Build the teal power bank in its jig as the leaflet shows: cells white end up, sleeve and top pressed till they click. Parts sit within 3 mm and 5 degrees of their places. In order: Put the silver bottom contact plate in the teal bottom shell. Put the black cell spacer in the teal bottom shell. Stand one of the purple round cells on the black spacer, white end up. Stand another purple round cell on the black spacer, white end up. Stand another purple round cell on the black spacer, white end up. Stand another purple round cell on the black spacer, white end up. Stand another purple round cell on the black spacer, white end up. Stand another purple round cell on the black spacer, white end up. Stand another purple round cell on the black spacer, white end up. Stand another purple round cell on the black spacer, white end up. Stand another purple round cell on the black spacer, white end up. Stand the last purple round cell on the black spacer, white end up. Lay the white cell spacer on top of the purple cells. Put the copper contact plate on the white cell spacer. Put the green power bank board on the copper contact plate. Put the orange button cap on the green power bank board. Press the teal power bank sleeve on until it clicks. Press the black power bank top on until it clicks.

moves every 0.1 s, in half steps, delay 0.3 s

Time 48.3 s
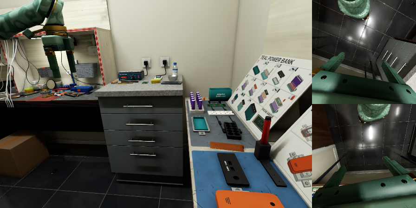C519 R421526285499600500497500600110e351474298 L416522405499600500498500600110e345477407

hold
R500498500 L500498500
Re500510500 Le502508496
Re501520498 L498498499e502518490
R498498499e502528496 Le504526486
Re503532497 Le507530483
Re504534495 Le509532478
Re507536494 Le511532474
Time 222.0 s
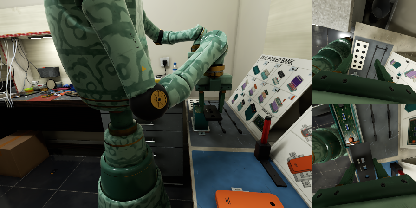C519 R546559389499600499599500487051e497530344 L558545485500600500599500486064e508488538

R496502555
R497504529
R497506512502500501500
R499506502
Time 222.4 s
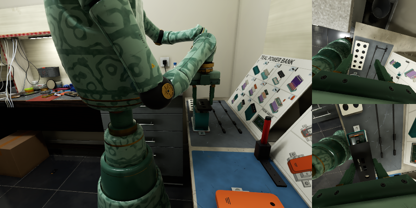C519 R545559410499600499599501487051e500530360 L558545486500600500599500486064e508488538

hold
hold
hold
hold
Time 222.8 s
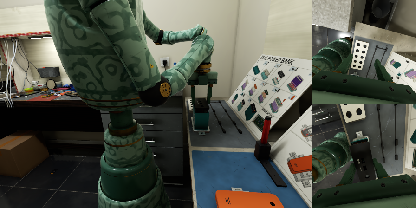C519 R544561414499600500599501487051e498530364 L558545485500600499599500486064e508488538

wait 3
R499502502
R500504504501500503500
R501504507502500505500
R501506507504500506500
R500506504
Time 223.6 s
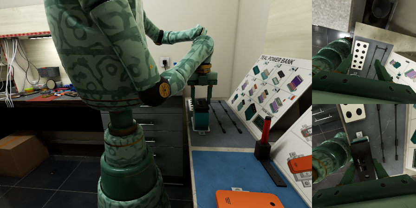C519 R544561414499600500599501487051e498530365 L558545486500600499599500486064e508488538

R499508502502500501500
R497508501
hold
R497502501
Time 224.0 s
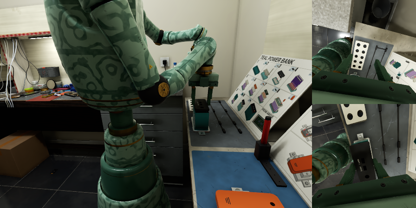C519 R545563415495600502599505487051e498530367 L558545486500600499599500486064e508488538

R500502500
R501502498
R502502496
R502500496498500499500
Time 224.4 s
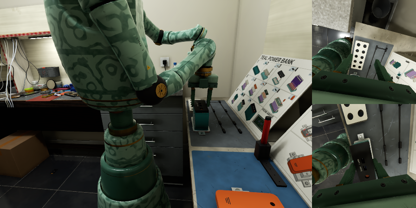C519 R544564415495600502599505487051e496530368 L558545486500600499599500486064e508488538

R500500500496500494500
R499502502496500494500
R499504502496500494500
R498504499
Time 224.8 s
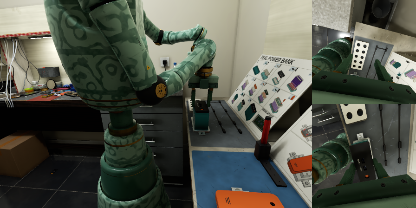C519 R545564415496600501599504487051e496530368 L558545486500600499599500486064e508488538

hold
hold
R500506500
R500512500e499500497
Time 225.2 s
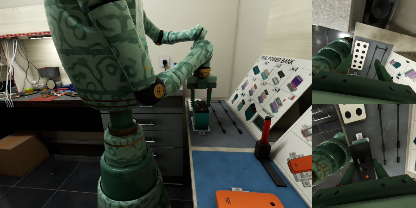C519 R544565415500600499599500487051e494531369 L558545486500600499599500486064e508488538

R500516500e499502493
R498520499e494504498
hold
hold
R500512500
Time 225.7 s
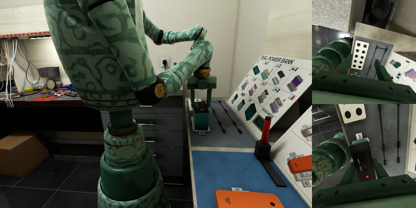C519 R544565415500600499599500487051e495530367 L558545485500600499599500486064e508488538

R500506500
R500500500
R500496500
hold
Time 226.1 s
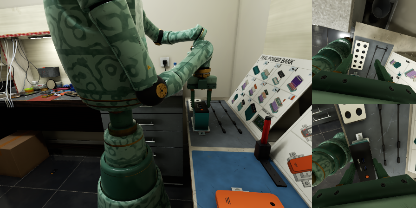C519 R545565415499600499599501487051e496530367 L558545485500600499599500486064e508488538

R500496500
hold
hold
R500500500
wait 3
R498498499500500500513
hold
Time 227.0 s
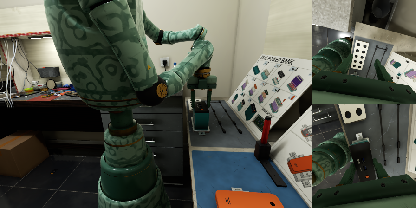C519 R545565415499600499599500487051e496530367 L558545486500600499599500486064e508488538

R500500500
hold
R498492499
R499474497
R498460488
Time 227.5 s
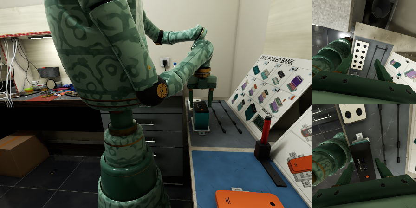C519 R545565415499600499599501487064e496530367 L558545486500600499599500486064e508488538

R495452470
R494448448500500500500e561474411
R489452428e559464390
R487456418e543460392
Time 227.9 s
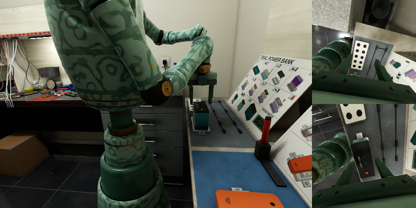C519 R544560414500600499599500487064e500529363 L558545486500600499599500486064e508488538

R487458418e528462403
R488466430e516468422
R491476449
R496484468
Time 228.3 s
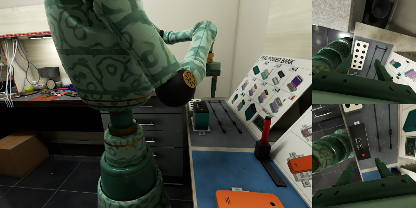C519 R543549400501600500599499487064e512522341 L558545485500600499599500486064e508488538

R497492486
hold
R498500499
hold
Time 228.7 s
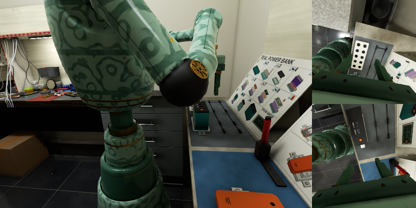C519 R541544389500600500599500487064e513518329 L558545485500600499599500486064e508488538

hold
hold
hold
hold
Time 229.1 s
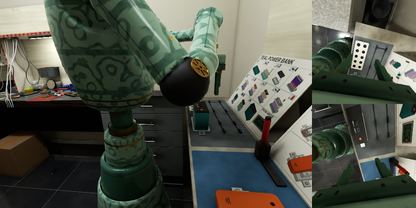C519 R541543388500600499599500487064e513517328 L558545486500600499599500486064e508488538

hold
hold
hold
hold
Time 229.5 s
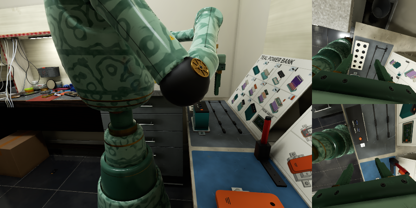C519 R541543388500600499599500487064e513517328 L558545486500600499599500486064e508488538

done
